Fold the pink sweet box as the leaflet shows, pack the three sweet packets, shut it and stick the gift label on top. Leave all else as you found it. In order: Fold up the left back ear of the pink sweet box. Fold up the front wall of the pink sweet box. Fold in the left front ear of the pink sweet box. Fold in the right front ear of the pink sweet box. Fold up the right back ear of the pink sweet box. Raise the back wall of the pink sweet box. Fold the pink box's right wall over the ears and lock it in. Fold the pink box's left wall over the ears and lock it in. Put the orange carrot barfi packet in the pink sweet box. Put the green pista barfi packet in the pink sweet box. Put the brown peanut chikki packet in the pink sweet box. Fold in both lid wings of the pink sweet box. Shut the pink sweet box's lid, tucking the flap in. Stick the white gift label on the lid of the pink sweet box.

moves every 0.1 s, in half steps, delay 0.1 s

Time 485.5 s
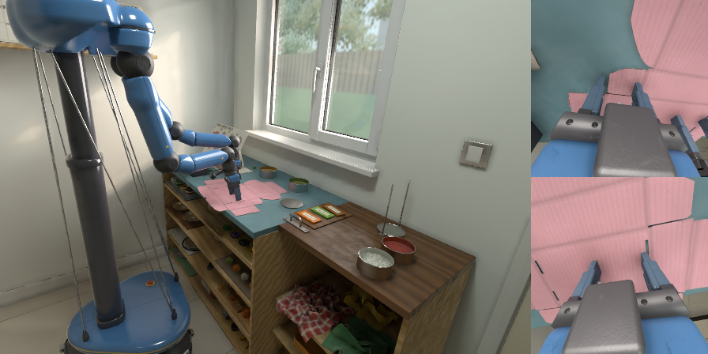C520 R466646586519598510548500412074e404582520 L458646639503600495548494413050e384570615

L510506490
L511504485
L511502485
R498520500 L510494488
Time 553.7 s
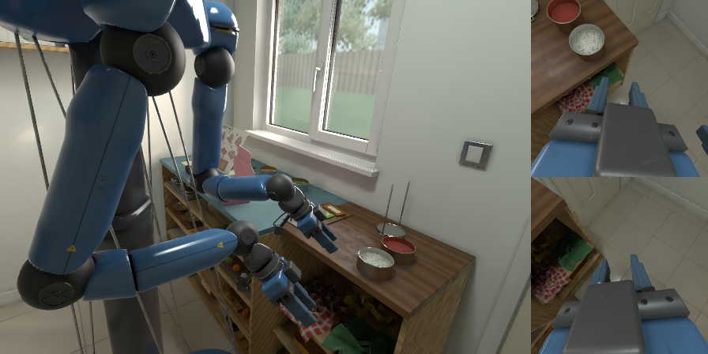C520 R530623374569570484486491401039e421576342 L553610426571571496485509401039e450584478

hold
hold
L500502520496490501503
L502504538491478504506
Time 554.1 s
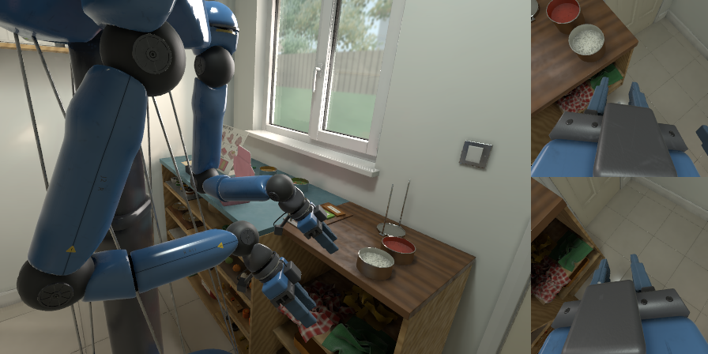C520 R530623374569570484486491401039e421576342 L553610427571571496486508401039e450584478

L502504549489472506500
L501506555487468507508
L502506559487466505500
L500506561487466507503
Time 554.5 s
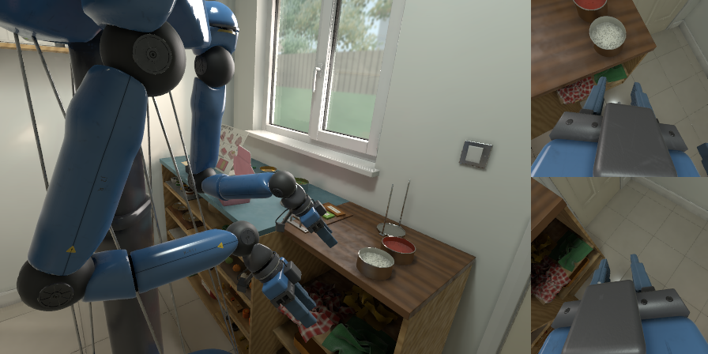C520 R530623374569571484486491401039e421576342 L553612438567574505509499400047e448584478

L500506559487468507500
L499506557487468507503
L499506557487466507500
L501506557489466506503
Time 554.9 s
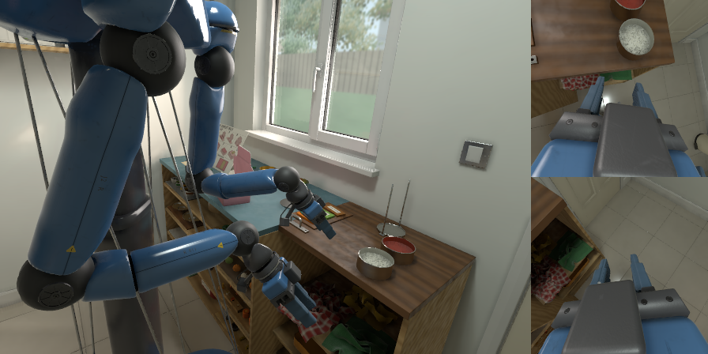C520 R530623374569570484486491401039e421576342 L553613452561578513534490406053e446583477

L501506557489466504500
L499506557487466505500
L499506557487468507500
L499506557487468507505
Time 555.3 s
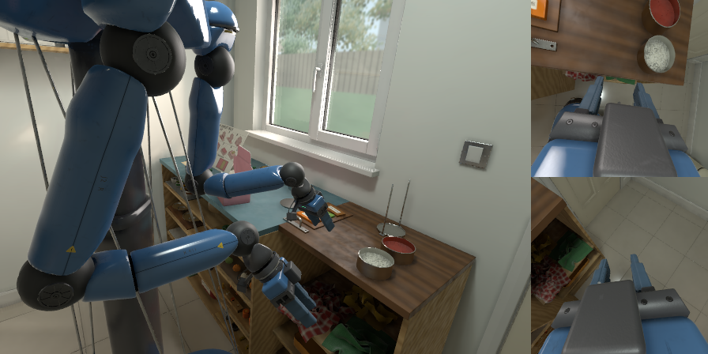C520 R530623374569571484486491401039e421576342 L553615464553582520557483420056e447584474

L499506555487466507500
L499506555489466506503
L499506555489468506500
L499506557487468507503
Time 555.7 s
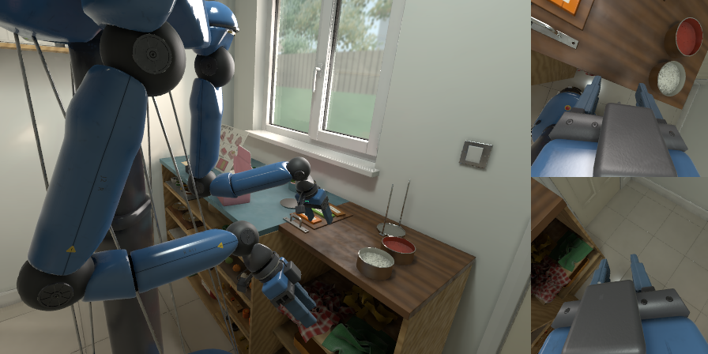C520 R530623374569571484486491401039e421576342 L553616479542588524578479441064e451584471

L499506555487466507500
L499506555487466507500
L499506555487468507500
L499506555489468506503
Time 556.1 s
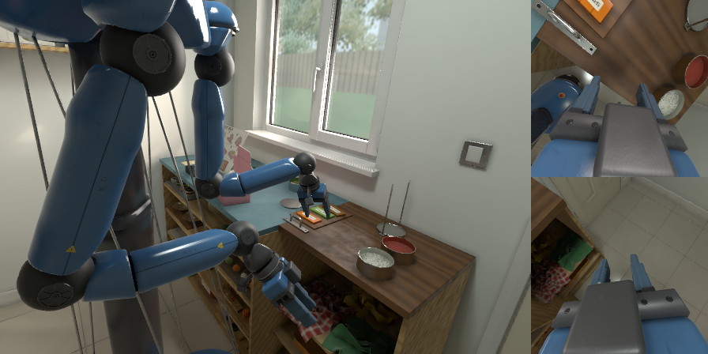C520 R530623374569570484486491401039e421576342 L553618491531592524591478466067e458585469

L499506553489466506500
L499506553487466507500
L499506553487468505500
L499506555487468505500
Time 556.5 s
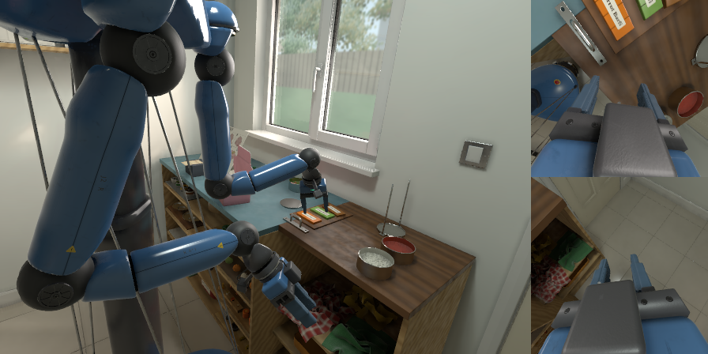C520 R530623374569570484486491401039e421576342 L553619502522595521597480489070e464585470

L501504553487468507500
L501504553487466507500
L499506553487466507500
L499504553489468506500
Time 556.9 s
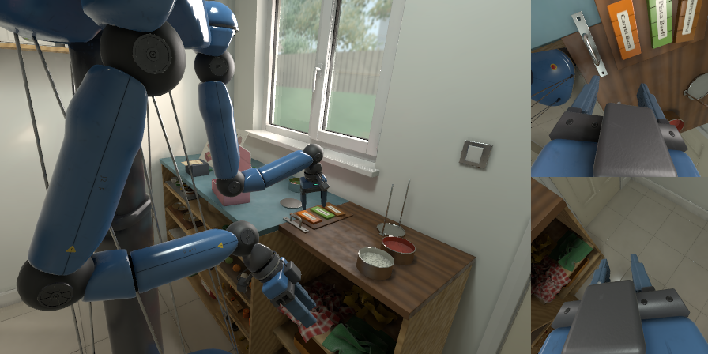C520 R530623374569571484486491401039e421576342 L552621515512598515597486520070e475584476

L500504551489468506500
L500504551487468507500
L501504553487468507500
L501504553487468507500
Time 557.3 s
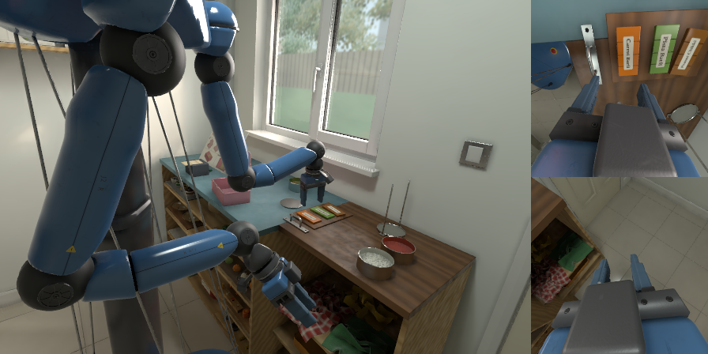C520 R530623374569570484486491401039e421576342 L552622526505600508591493541070e481582481

L499504547489470504500
L501502536491476504500
L500500520496486503500
hold
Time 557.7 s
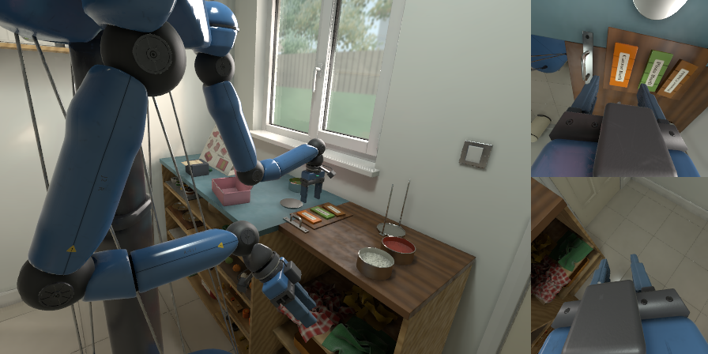C520 R530623374569571484486491401039e421576342 L553623535500600500580500559070e488579489

L498500500500500500500
hold
L500502500
L502518500
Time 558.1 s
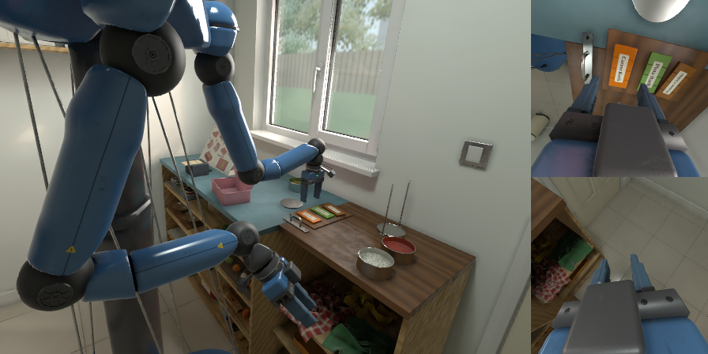C520 R530623374569570484486491401039e421576342 L552623535500600500580500560070e489578490

L502536502
L503556504500502500500
L505568503
L502562502
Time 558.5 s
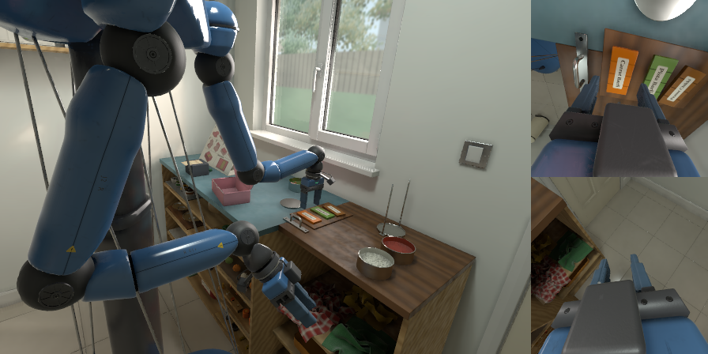C520 R530623374569571484486491401039e421576342 L553633536499600500581501559070e488578490

L500550502
L500540500
L500534500
L500520500
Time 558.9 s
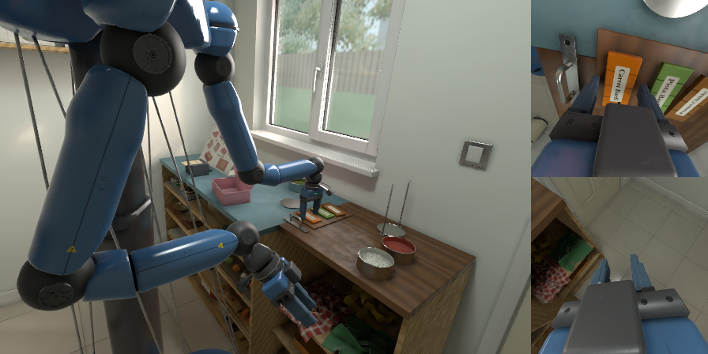C520 R530623374569571484486491401039e421576342 L553644536500600500581501559070e489578490

hold
hold
L500498500500502500476
hold
hold
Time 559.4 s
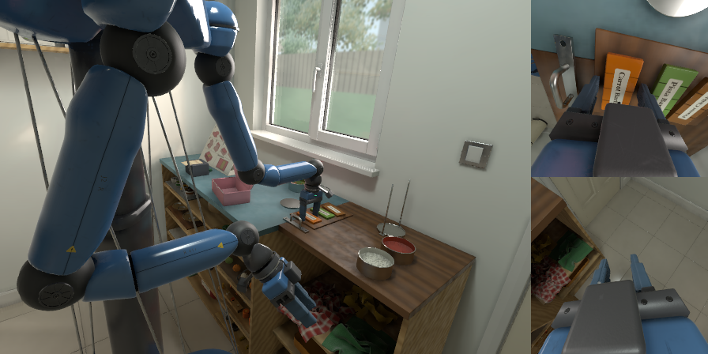C520 R530623374569571484486491401039e421576342 L553645536500600500581500559070e489578490

hold
hold
hold
hold
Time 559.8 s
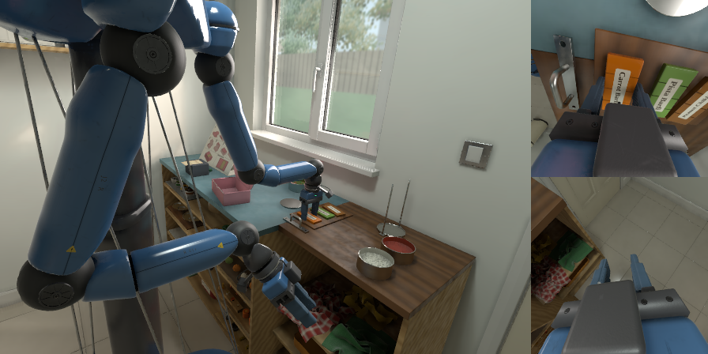C520 R530623374569571484486491401039e421576342 L553645536500600500581500558052e489578490

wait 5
L500498498
hold
hold
hold
L500478500
L500454500
L498428502
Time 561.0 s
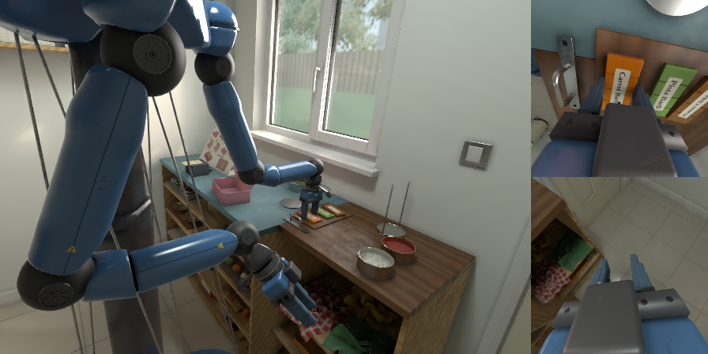C520 R530623374569571484486491401039e421576342 L553643536500600500581500558051e489578490

L492410510502498500500
L472416534504496497500
L453434559505496497500
L446444574507496496500
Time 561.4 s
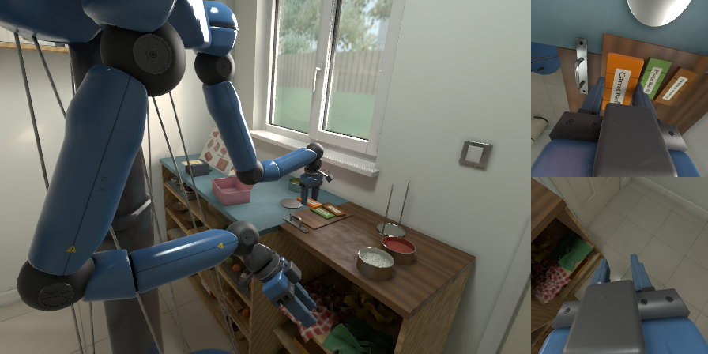C520 R530623374569571484486491401039e421576342 L549624541502600502580497560051e486579491

L447444580509496494500
L451442579513496493500
L450440577513496493500
L448438576515496493500
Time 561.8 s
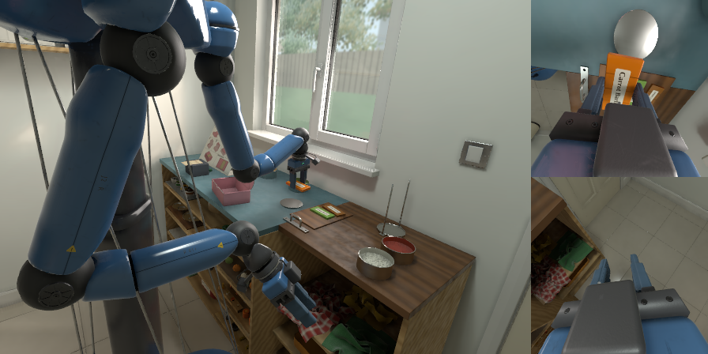C520 R530623374569570484486491401039e421576342 L539613556506599509578490562051e484578495

L448436574515496493500
L445434570515496495500
L441436569516496497500
L436436566516498497500
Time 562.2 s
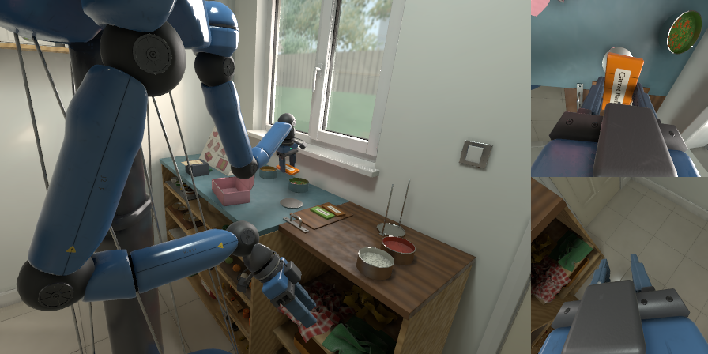C520 R530623374569571484486491401039e421576342 L527599573511597520576479562051e481577501

L435436562516498497500
L430438557518498498500
L423438552518498498500
L418440547516498501500
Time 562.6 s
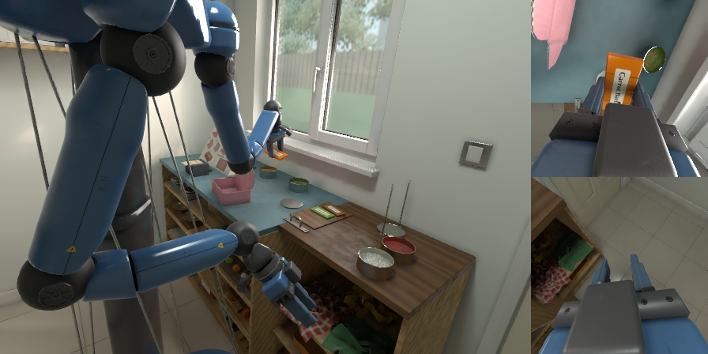C520 R530623374569571484486491401039e421576342 L512585587513594532574469560051e478575508

L415444542515498503500
L412448538515498503500
L407454533513498505500
L399462527512498508500
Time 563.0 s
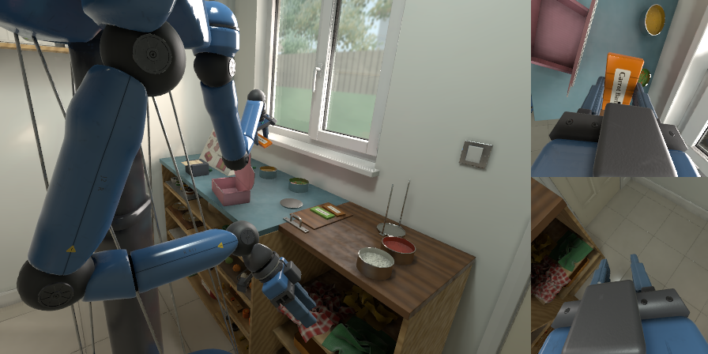C520 R530623374569570484486491401039e421576342 L493572597512589543574463557051e472573513

L396472519510500508500
L398490510504502509500
L403508503500502510500
L420524496496502509500
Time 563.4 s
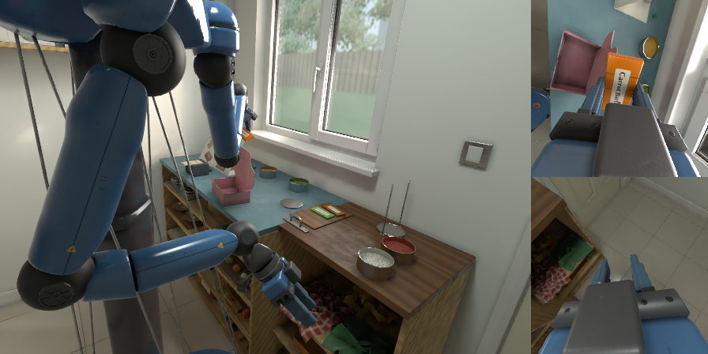C520 R530623374569570484486491401039e421576342 L470567601507587549576464554051e463572516

L439540492491504508500
L451564488485506507500
L458588482479508506500
L469600480475510505500
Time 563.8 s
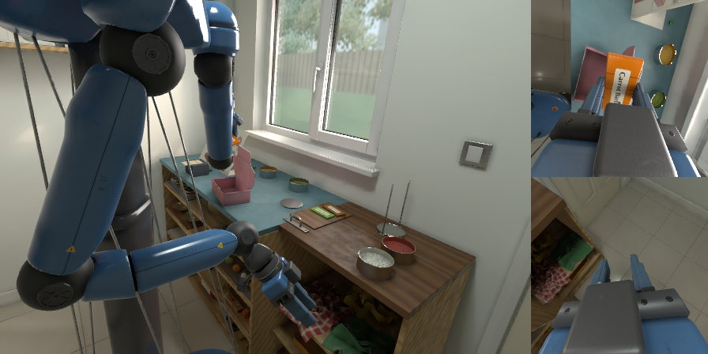C520 R530623374569570484486491401039e421576342 L455576600503590542580472553051e458574513

L483604477472510504500
L495606476472512504500
L503606475472512504500
L509604476473514506500
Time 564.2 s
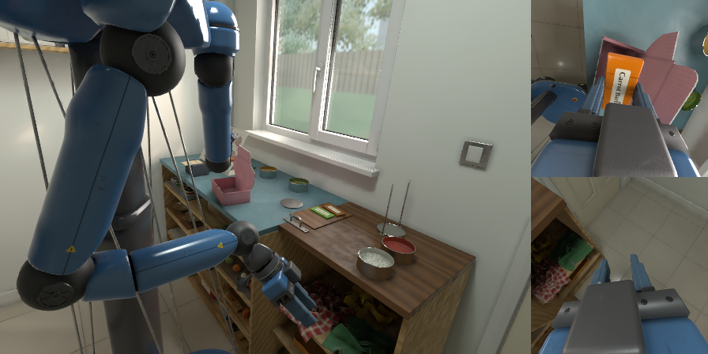C520 R530623374569570484486491401039e421576342 L450600595503597523585486551051e457576509

L514596477475514505500
L513574481480512504500
L507550486486508503500
L505524493492504502500
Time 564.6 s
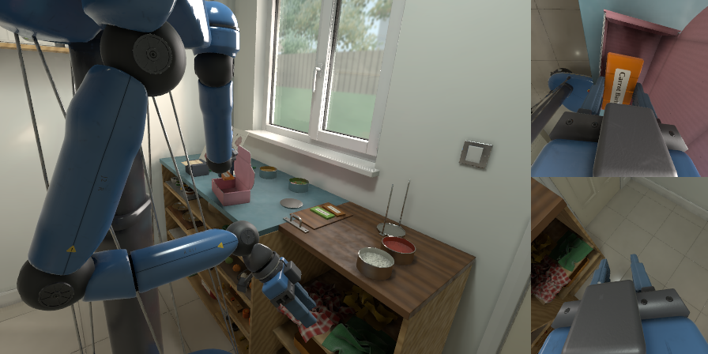C520 R530623374569571484486491401039e421576342 L453621590500600503590498544051e458576509

L502506498
hold
hold
L507512505
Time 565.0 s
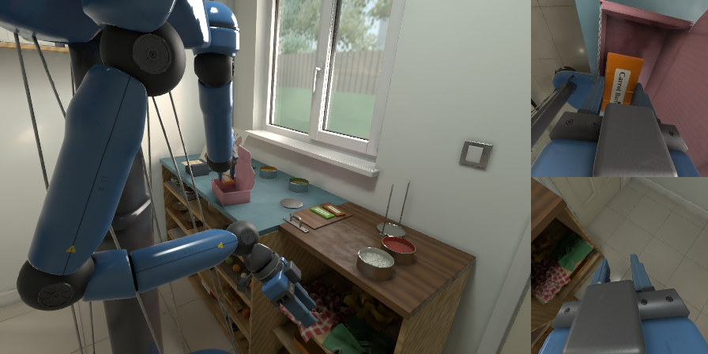C520 R530623374569570484486491401039e421576342 L453624589500600500591500542051e458576510

L516532507
L513552505
L505566503
L500564500
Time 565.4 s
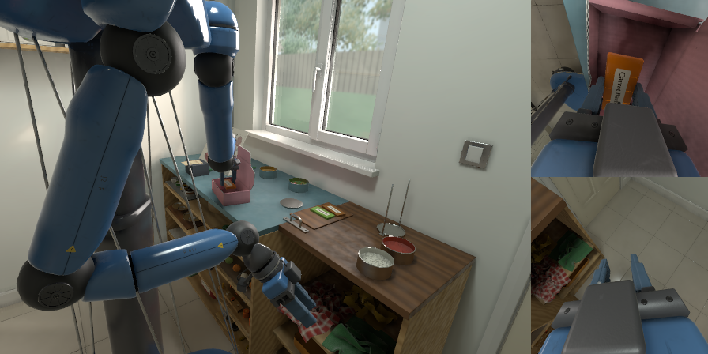C520 R530623374569571484486491401039e421576342 L456633590500600499591501542051e459575511

L500554498
L500542500
L500530500502500500517
L500514500
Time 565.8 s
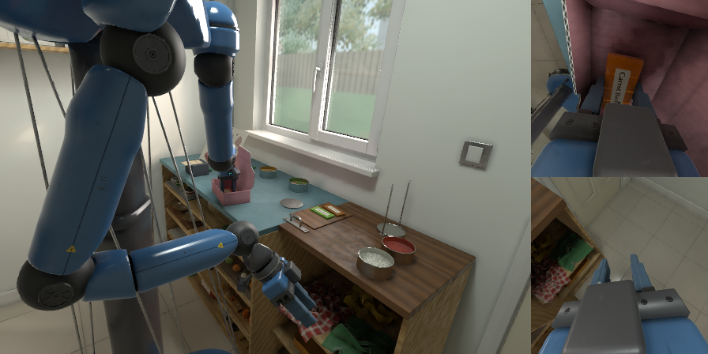C520 R530623374569570484486491401039e421576342 L456645590500600500591500542051e459575511

L500504498
hold
hold
hold
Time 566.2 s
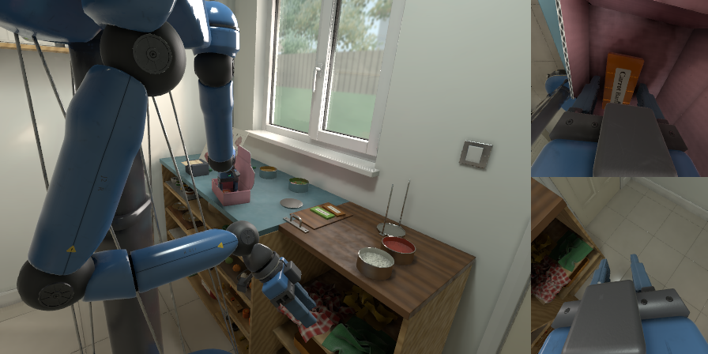C520 R530623374569571484486491401039e421576342 L456646590500600500591500542068e459575511

hold
hold
L500480500
L500456500
L498432500
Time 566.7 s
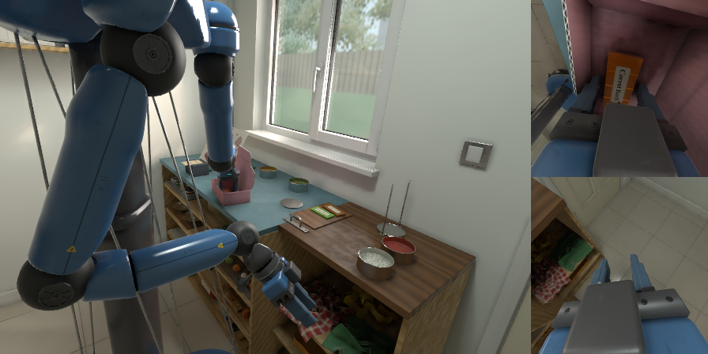C520 R530623374569570484486491401039e421576342 L456643590500600500591500542068e459575511

L496418499
L487422495
L476432495500498500500
L465430509506492501500
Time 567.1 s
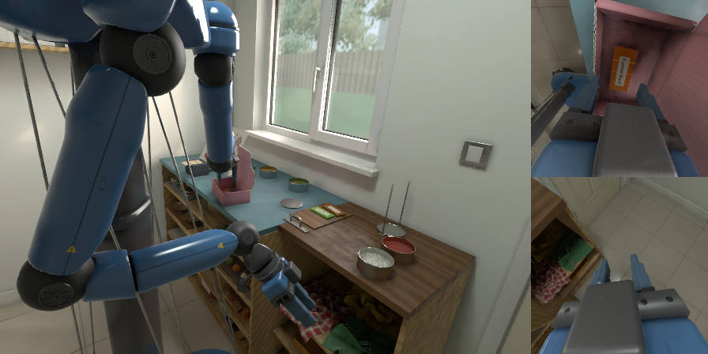C520 R530623374569570484486491401039e421576342 L454626589500600501591500542068e459576510

L458418527512488500500
L462410534516484501500
L469404537519484502500
L483402536520484500500
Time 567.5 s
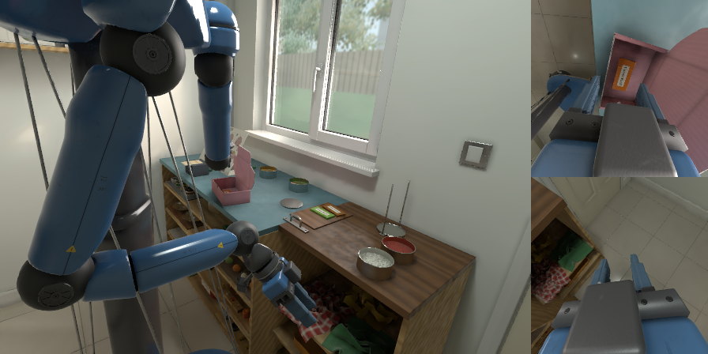C520 R530623374569570484486491401039e421576342 L445605596498599513585494552068e455573514

L499398535522486500500
L522404530524488499500
L545410530524490497500
L568424523519494494500
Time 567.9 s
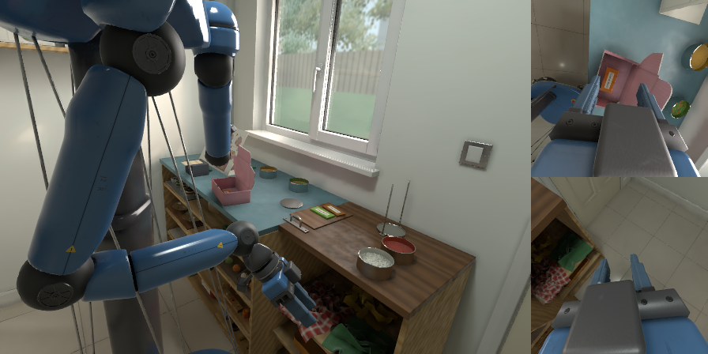C520 R530623374569570484486491401039e421576342 L447586602498596529580485558068e455571517

L587438517517498493500
L598456509513500491500
L603470504511500492497
L606484497506502491497
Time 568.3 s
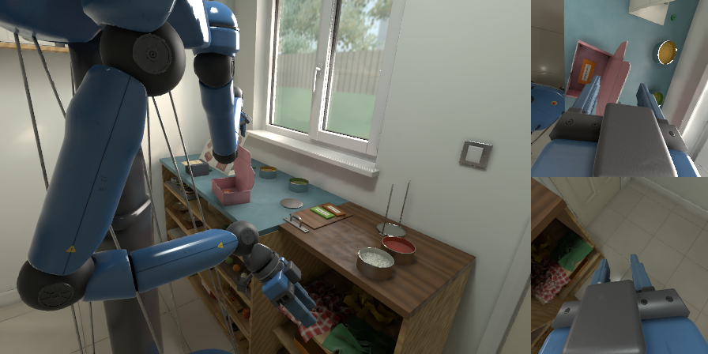C520 R530623374569570484486491401039e421576342 L467573606502592540578474557068e462570520

L608494490502504491500
L607504484500504492500
L606512479498504492500
L600520472494504493500
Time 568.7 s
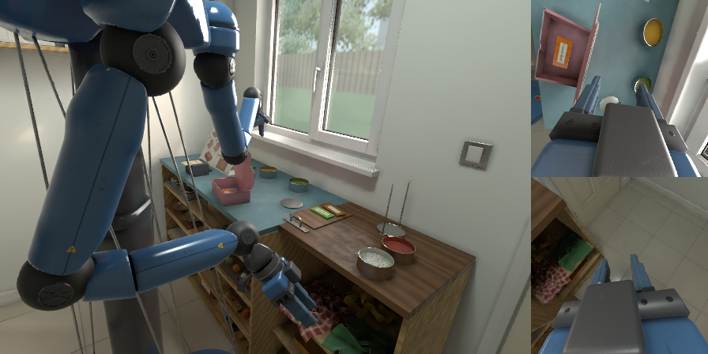C520 R530623374569570484486491401039e421576342 L491573603509591541577468555065e471570519

L600528468493504493500
L597534464491504496500
L592538459489504496500
L587544456489504498500
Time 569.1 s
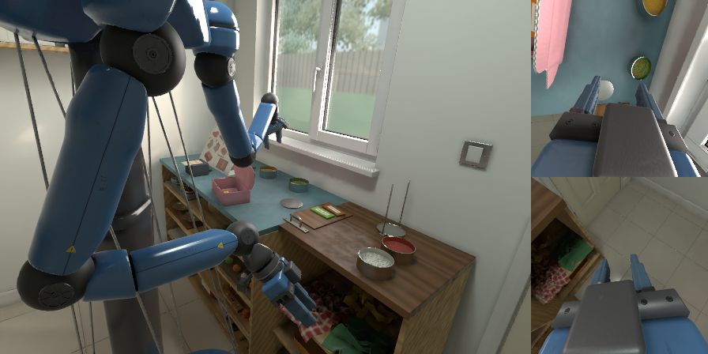C520 R530623374569570484486491401039e421576342 L513579596513593535578468554065e479571515

L584548452487504498500
L579552449486504501500
L575556446486504503500
L570560443486502503500
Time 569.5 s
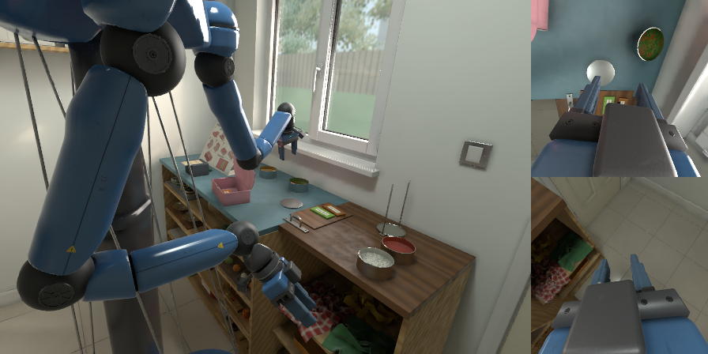C520 R530623374569570484486491401039e421576342 L534592583513596524580475555065e487572509

L566562442485502505500
L561564441485502507500
L559564439485500507500
L556564436485500507500
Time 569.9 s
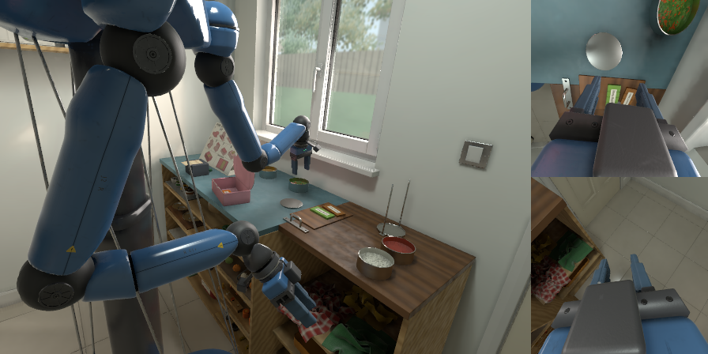C520 R530623374569570484486491401039e421576342 L546605572509599515581485557065e491572506

L559562437486500509500
L561556439486500509500
L560546445487498507500
L550534457491498504500
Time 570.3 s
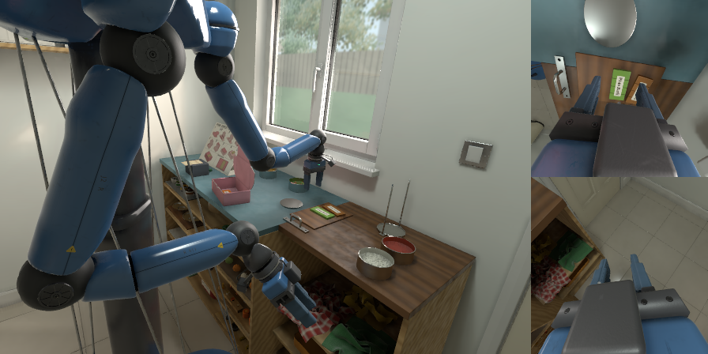C520 R530623374569570484486491401039e421576342 L560619558501600503581497558065e498570503

L539520472
L522508485498500500500
hold
hold
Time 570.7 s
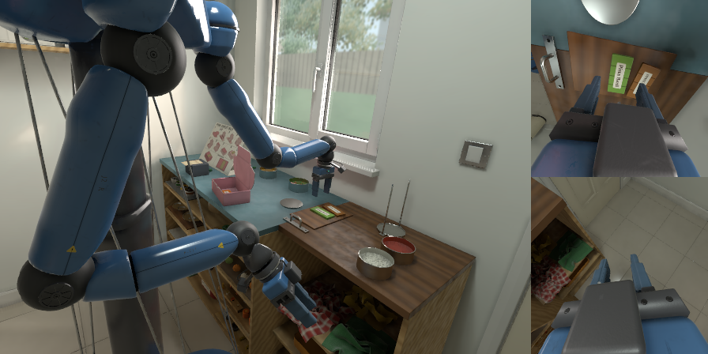C520 R530623374569571484486491401039e421576342 L567623552499600500581500559065e504567503

hold
L500518500
L500538500
L500556500
